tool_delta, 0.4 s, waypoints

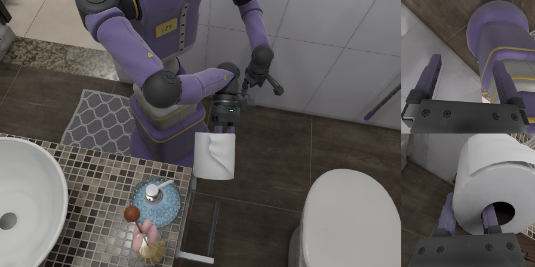R 89 748 346, -2 47 -88, -81 -52 -25, 29. L 221 939 647, 0 100 0, -82 0 -57, 68. Camera 1228, 3 90 44, 100 -4 0

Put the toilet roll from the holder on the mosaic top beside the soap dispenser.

R479537479546468511492 L500500500
